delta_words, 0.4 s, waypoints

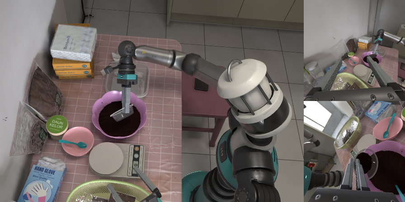R -28 1138 660, 1 61 -79, -52 68 52, 7. L -18 964 326, -54 31 78, 82 -3 58, 80. Camera 1326, 5 85 53, 100 -6 0

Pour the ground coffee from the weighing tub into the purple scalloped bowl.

R left 14 up 2 away 15 tipnear 12 cw 8 tipright 7 close 2 L right 0
